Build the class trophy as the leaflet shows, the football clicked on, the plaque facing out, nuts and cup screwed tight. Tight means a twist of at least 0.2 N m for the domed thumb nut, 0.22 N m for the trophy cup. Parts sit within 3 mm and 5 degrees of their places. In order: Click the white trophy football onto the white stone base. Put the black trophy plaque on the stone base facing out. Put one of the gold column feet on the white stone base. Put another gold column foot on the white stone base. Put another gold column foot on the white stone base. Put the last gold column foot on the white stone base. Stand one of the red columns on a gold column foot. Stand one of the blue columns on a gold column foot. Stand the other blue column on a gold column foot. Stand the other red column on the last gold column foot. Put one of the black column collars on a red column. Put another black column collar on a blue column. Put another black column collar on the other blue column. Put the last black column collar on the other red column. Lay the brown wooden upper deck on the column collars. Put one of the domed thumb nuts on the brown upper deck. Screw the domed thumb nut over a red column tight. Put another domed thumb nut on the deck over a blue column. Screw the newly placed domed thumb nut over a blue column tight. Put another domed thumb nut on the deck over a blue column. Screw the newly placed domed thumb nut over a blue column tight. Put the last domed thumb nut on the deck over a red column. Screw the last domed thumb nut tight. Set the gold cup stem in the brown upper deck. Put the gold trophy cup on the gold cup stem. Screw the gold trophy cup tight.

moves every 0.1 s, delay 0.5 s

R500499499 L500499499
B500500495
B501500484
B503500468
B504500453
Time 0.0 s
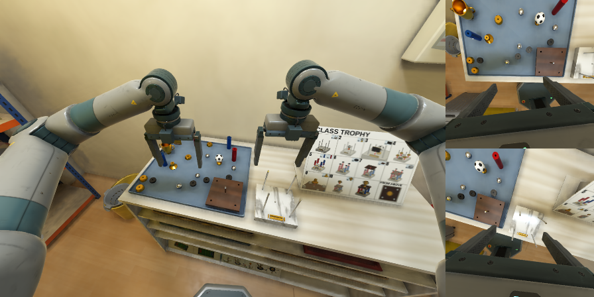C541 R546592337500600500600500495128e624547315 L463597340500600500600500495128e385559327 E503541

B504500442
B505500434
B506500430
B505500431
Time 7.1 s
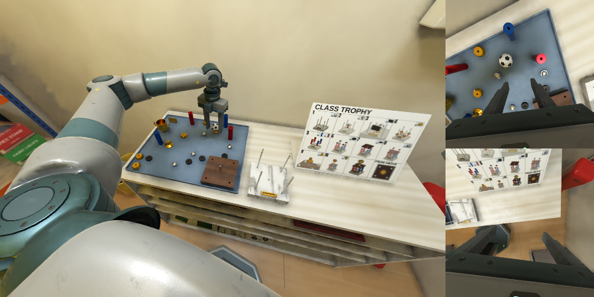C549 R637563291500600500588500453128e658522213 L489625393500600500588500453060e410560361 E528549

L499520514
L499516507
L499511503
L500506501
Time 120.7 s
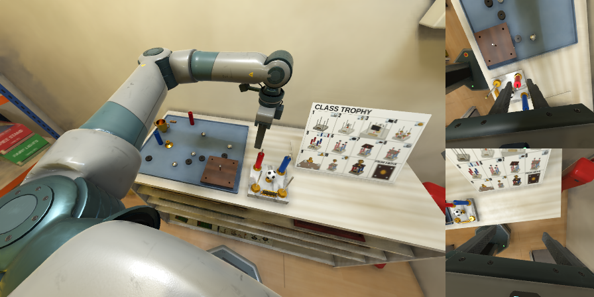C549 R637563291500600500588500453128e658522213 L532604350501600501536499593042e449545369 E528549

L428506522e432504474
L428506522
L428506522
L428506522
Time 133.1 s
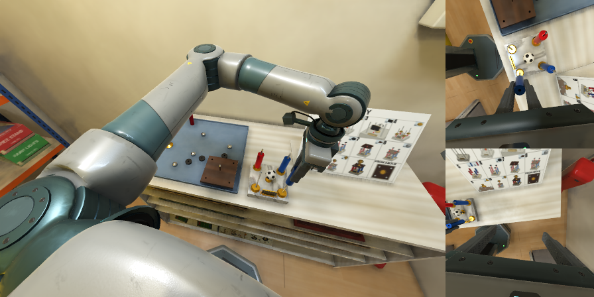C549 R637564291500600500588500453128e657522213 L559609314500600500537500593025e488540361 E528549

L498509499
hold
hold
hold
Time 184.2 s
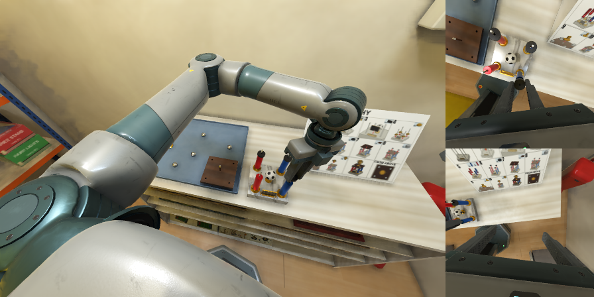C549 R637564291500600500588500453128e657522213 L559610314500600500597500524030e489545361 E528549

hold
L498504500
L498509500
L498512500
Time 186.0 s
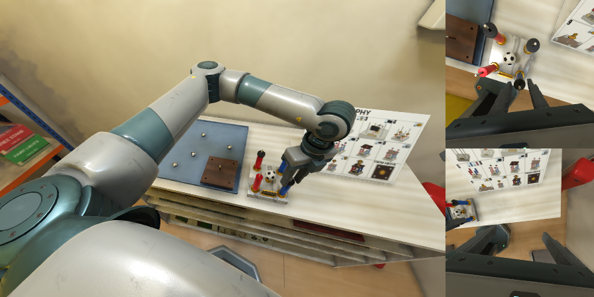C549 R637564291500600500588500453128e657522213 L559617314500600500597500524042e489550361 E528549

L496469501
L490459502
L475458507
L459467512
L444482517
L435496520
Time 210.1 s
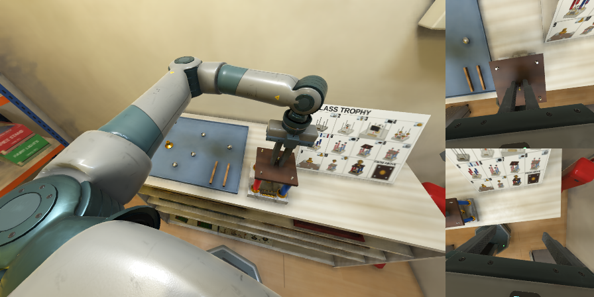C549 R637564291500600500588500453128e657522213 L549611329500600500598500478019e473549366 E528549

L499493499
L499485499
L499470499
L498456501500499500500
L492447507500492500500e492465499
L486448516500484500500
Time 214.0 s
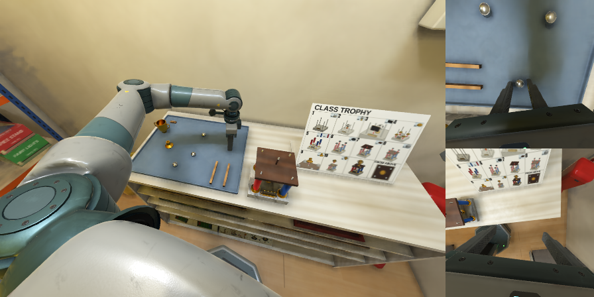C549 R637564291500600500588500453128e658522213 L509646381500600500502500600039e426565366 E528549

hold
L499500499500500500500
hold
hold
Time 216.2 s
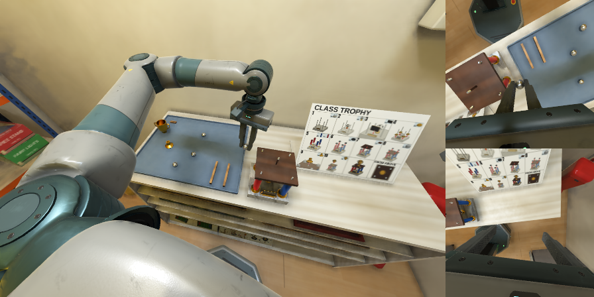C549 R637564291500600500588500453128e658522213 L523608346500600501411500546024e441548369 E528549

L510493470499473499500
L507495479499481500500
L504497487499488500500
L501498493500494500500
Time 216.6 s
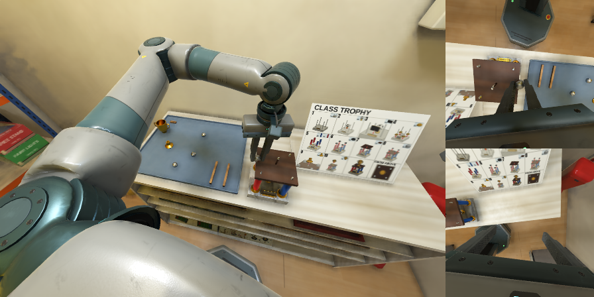C549 R637564291500600500588500453128e658522213 L531603327500600501400500492024e455538368 E528549

hold
hold
hold
hold
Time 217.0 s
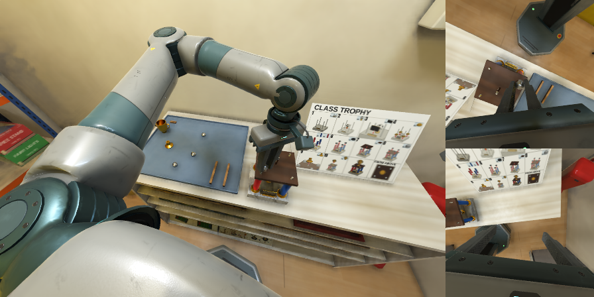C549 R637564291500600500588500453128e658522213 L534601318500600500407500463024e464532366 E528549

hold
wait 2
L497505503
L496510507
L495514508
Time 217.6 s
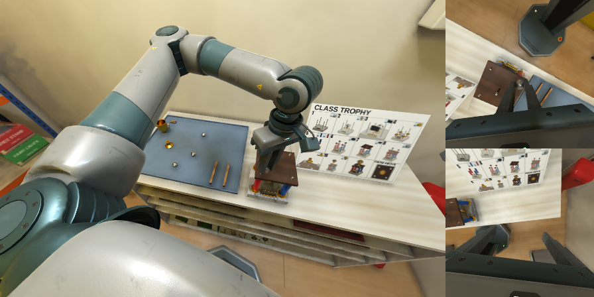C549 R637564291500600500588500453128e658522213 L535601317500600500408500460024e466532366 E528549

L496515508
L496515504
L498514502
L499513500
L499511500
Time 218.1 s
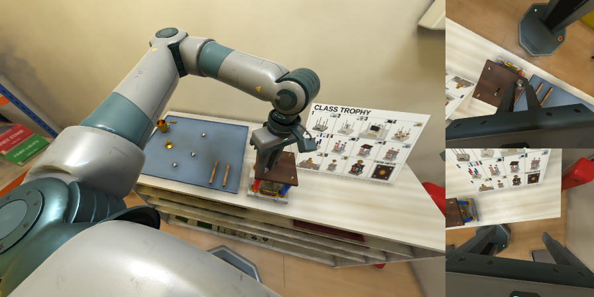C549 R637564291500600500588500453128e658522213 L534603318500600500408500460024e465533366 E528549

hold
hold
L499501500
hold
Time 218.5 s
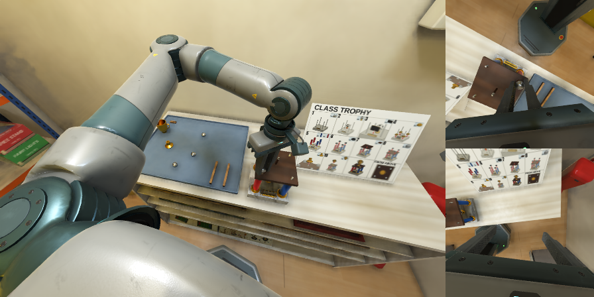C549 R637564291500600500588500453128e658522213 L534608319500600500408500460024e464536367 E528549

hold
L499501500500524499500
L499501500500548500500
L499501500500567500500e500508501
L499501500500574500500
L499501500500577500500
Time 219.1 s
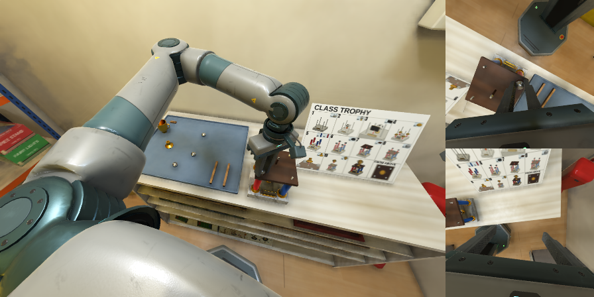C549 R637564291500600500588500453128e658522213 L534610320500600500408500460024e464538368 E528549

L499501500500578500500e499506501
L499501500500578500500
L499501500500578500500
L499501500500578500500
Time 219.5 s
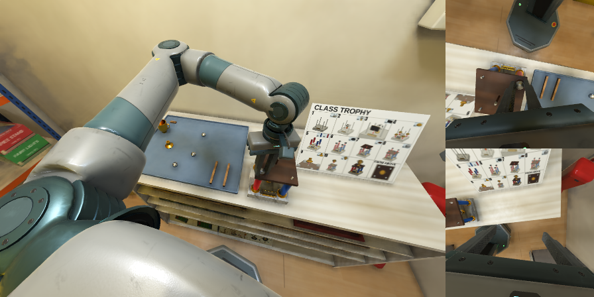C549 R637564291500600500588500453128e658522213 L533610320500600500400500498024e464540368 E528549

L499501500500578500500
L499502500500578500500e499508501
L499502500500578500500
L499502500500578500500
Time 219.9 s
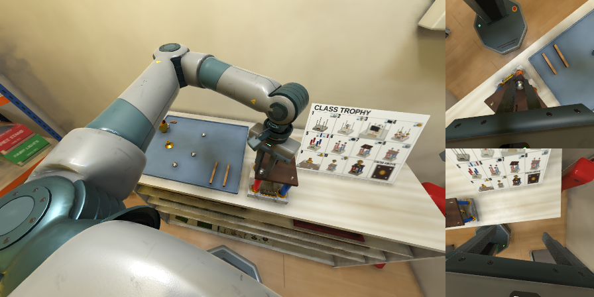C549 R637564291500600500588500453128e658522213 L533610320500600500432500574024e464541368 E528549

L499502500500579500500
L499502500500579500500e500505500
L499502500500578500500
L499502500500578500500
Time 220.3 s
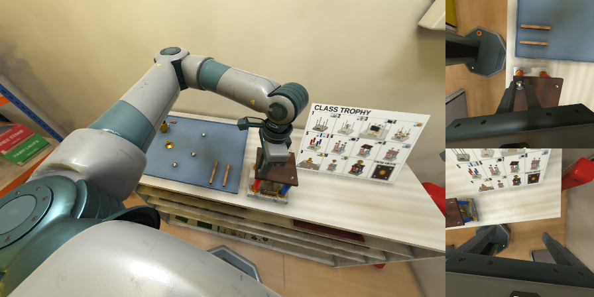C549 R637564291500600500588500453128e658522213 L533610320500600500512500599024e464544368 E528549

L499502500501578500500
L499502500501578500500
L499502500501578500500e501506500
L499502500500578500500
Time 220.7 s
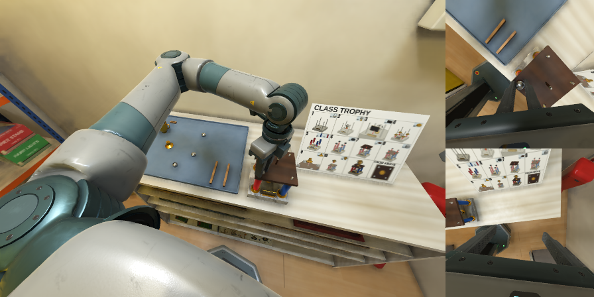C549 R637564291500600500588500453128e658522213 L534610320500600500583500556024e464546368 E528549

L499502500500579500500
L499502500500579500500
L499502500501578500500e501505500
L499502500501578500500
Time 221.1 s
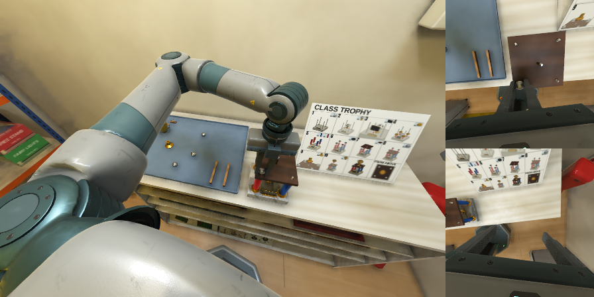C549 R637564291500600500588500453128e658522213 L533610320500600500596500474024e464547368 E528549

L499502500501574500500
L499502500501554500500
L499502500501531500500
hold
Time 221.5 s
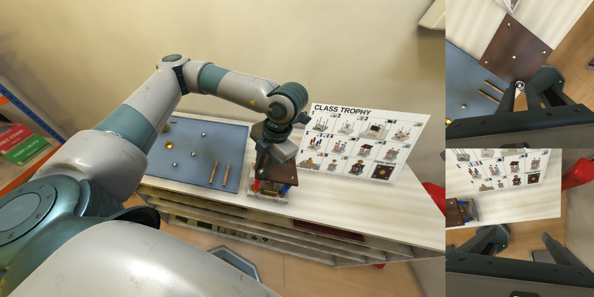C549 R637564291500600500588500453128e658522213 L534610320500600500543500410024e464548368 E528549

L499502500500505500500
hold
hold
hold
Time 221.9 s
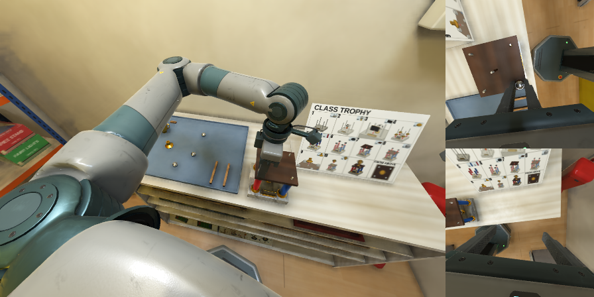C549 R637564291500600500588500453128e658522213 L533610320500600500466500406024e464550368 E528549

L499499500
hold
hold
hold
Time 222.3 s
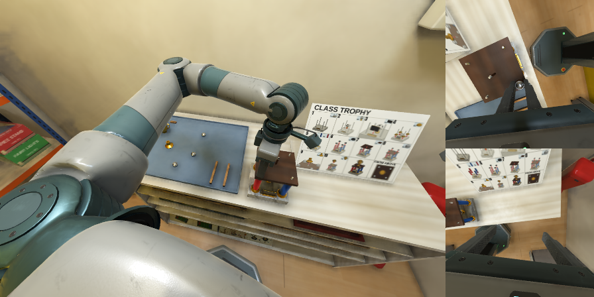C549 R637564291500600500588500453128e658522213 L534610320500600500455500411024e464550368 E528549

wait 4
L499500500500477500515
L499501500500455500510
L499501500500437500500
L499500499500430500500
L499500499500427500500e500496500
L499499499500426500500
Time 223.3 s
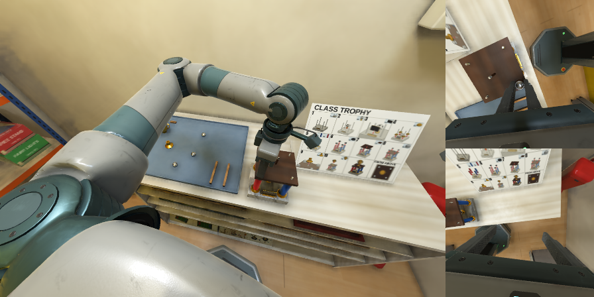C549 R637564291500600500588500453128e658522213 L533610320500600500456500410026e464550368 E528549

L498499499500426500500
L498499499500426500500
L498499500500426500500e498494500
L499499500500426500500
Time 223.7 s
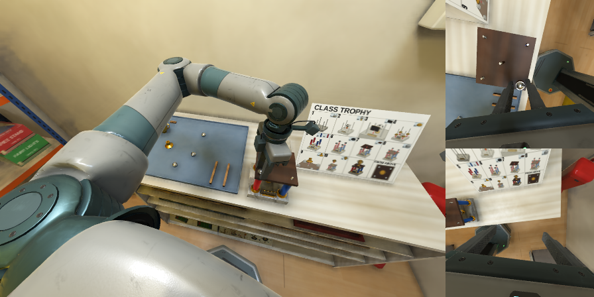C549 R637564291500600500588500453128e658522213 L534611320500600500520500402034e464550368 E528549

L499499500500426500500
L499499499500426499500
L498500499500426499500
L498500499500426500500
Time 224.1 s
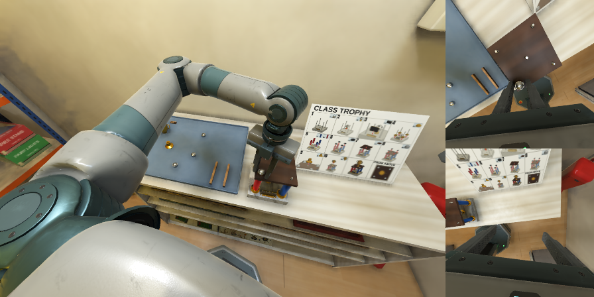C549 R637565291500600500588500453128e658522213 L533611320500600500586500448034e464549368 E528549

L498499500500426500500
L499499500500426500500e500495500
L499499500500426500500
L499499500500426500500
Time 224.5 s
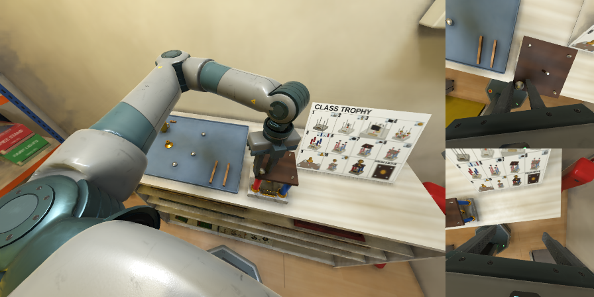C549 R637563291500600500588500453128e657522213 L534610320500600500596500527034e464545368 E528549

L499499499500426499500
L499499499500426499500e498494500
L499499499500426500500
L498499500500425500500
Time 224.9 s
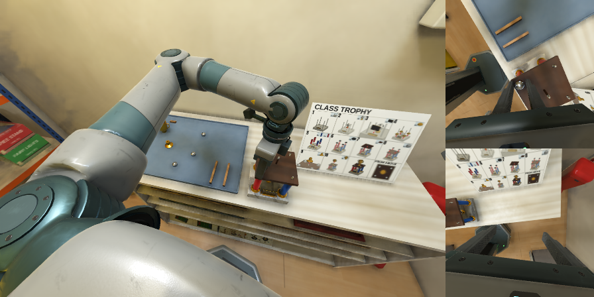C549 R637564291500600500588500453128e657522213 L533610320500600500545500589034e464545368 E528549

L499500500500425500500
L499499500500426500500e500493499
L499499499500426500500
L499499499500426500500
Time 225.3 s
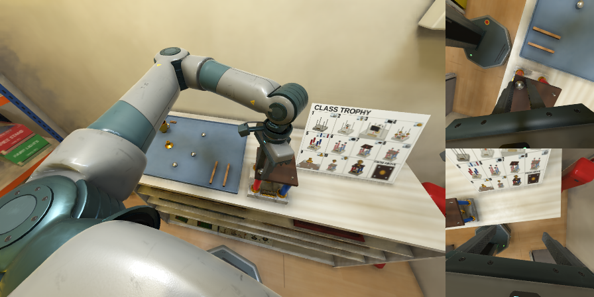C549 R637564291500600500588500453128e658522213 L534611320500600500466500594034e464544368 E528549

L498499499500426500500
L498499499500430500500
L498499500500449500500
L499500500500471500500
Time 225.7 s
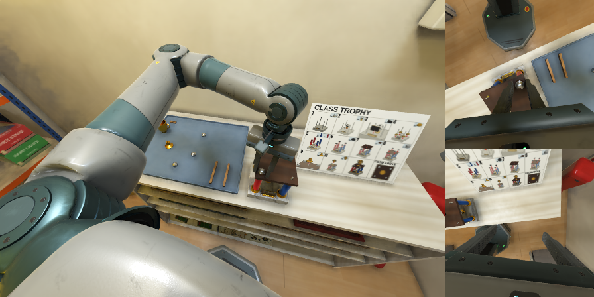C549 R637564291500600500588500453128e658522213 L534610320500600500408500538034e464542368 E528549

hold
L499499499500500500466
L499499499500522500500
L498499499500545500500e501503500
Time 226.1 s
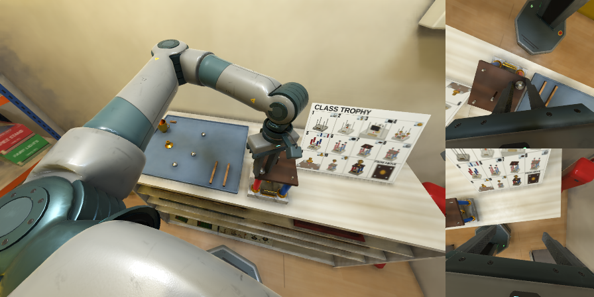C549 R637564291500600500588500453128e658522213 L533610320500600500408500460034e464539368 E528549

L499499500500562500500
L499499500500570500500
L499499500500573500500
L499499500500574500500e499505501
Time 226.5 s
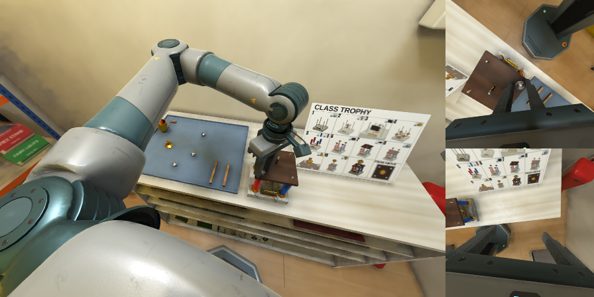C549 R637564291500600500588500453128e658522213 L533610320500600500415500448024e464539367 E528549

L499499500500574500500
L499499500500574500500
L499499500500574500500
L499499500500574500500
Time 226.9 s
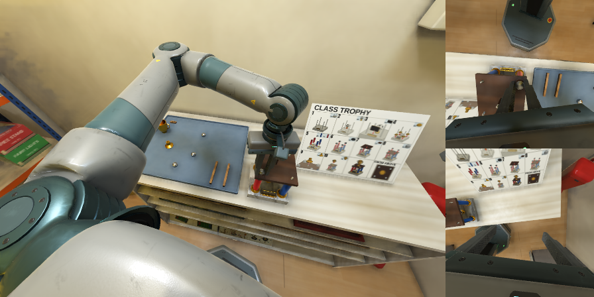C549 R637564291500600500588500453128e658522213 L533611320500600500401500510023e464541368 E528549

L499499500500574500500e501506500
L499499500500574500500
L499499500500574500500
L499499500500574500500e500503500
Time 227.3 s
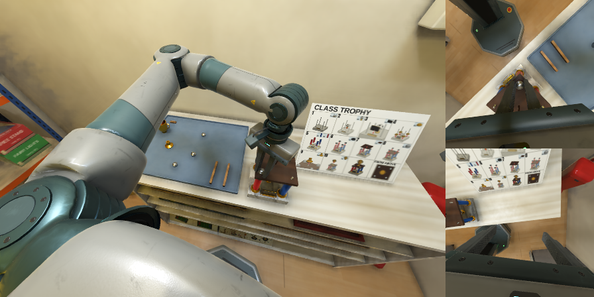C549 R637564291500600500588500453128e658522213 L533611320500600500440500580023e464542368 E528549

L499499500500574500500
L499499500500574500500
L499499500500574500500
L499499500500574500500
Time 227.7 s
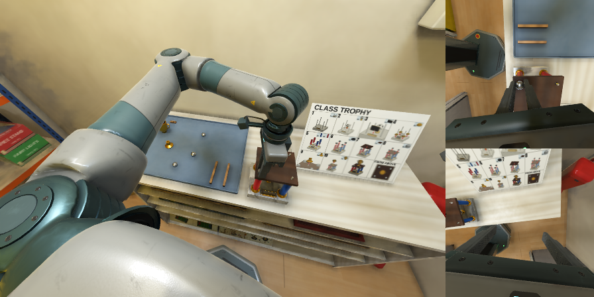C549 R637564291500600500588500453128e658522213 L533611320500600500517500598023e464544368 E528549

L499499500500574500500e500504500
L499500500500574500500
L499500500500574500500
L499500500500574500500
